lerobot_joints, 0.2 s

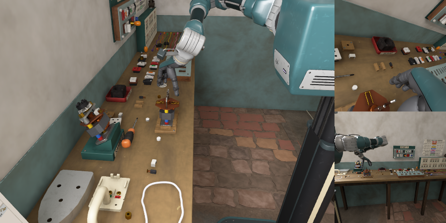R joints 102 49 -120 132 -125 95 -44, 432 -188 962, 0 0 -100, 65 -76 0, 96, tips 15 -9 124, 21 101 126, 4 104 125, -13 104 121, -28 102 103. Torso joints 733. Base. Camera 346 686 1375, 9 -86 -51, -99 -10 0
{"j1.pos": 102.3, "j2.pos": 49.0, "j3.pos": -120.2, "j4.pos": 132.5, "j5.pos": -125.4, "j6.pos": 95.3, "j7.pos": -44.0, "grip.pos": 100, "thumb_x.pos": 14.6, "thumb_y.pos": -9.2, "thumb_z.pos": 123.6, "index_x.pos": 21.5, "index_y.pos": 101.3, "index_z.pos": 125.7, "middle_x.pos": 3.9, "middle_y.pos": 103.5, "middle_z.pos": 125.2, "ring_x.pos": -12.8, "ring_y.pos": 103.9, "ring_z.pos": 121.3, "little_x.pos": -27.7, "little_y.pos": 102.0, "little_z.pos": 103.0, "t1.pos": 733.1, "forward.pos": 0.0, "left.pos": 0.0, "turn_left.pos": 0.0}

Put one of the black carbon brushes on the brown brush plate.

{"j1.pos": 103.8, "j2.pos": 49.5, "j3.pos": -119.0, "j4.pos": 133.0, "j5.pos": -123.3, "j6.pos": 96.2, "j7.pos": -45.2, "grip.pos": 100, "thumb_x.pos": 14.7, "thumb_y.pos": -9.3, "thumb_z.pos": 123.6, "index_x.pos": 21.5, "index_y.pos": 102.2, "index_z.pos": 125.5, "middle_x.pos": 3.9, "middle_y.pos": 103.7, "middle_z.pos": 125.1, "ring_x.pos": -12.8, "ring_y.pos": 104.1, "ring_z.pos": 121.3, "little_x.pos": -27.8, "little_y.pos": 102.2, "little_z.pos": 102.9, "t1.pos": 733.0, "forward.pos": 0.0, "left.pos": 0.0, "turn_left.pos": 0.0}
